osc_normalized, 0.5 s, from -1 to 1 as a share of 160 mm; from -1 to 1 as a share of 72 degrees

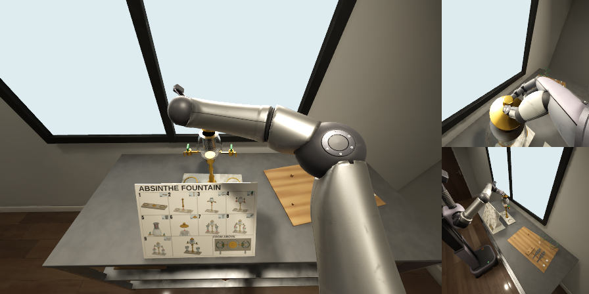R 606 35 406, 65 22 -72, 31 -95 -1, 8, tips 14 25 104, 14 53 105, 5 38 53, -8 36 47. Base. Head 0 41. Camera 136 -1 689, 76 0 -66, 0 -100 0

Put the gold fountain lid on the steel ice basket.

[-0.018, 0.017, -0.044, 0.004, -0.002, 0.000, 1.00, 0.000, 0.000, 0.000, 0.000, 0.000, 0.000, 0.000, 0.000, 0.000, 0.000, 0.000, 0.000, 0.000, 0.000, 0.000, 0.000, 0.000]
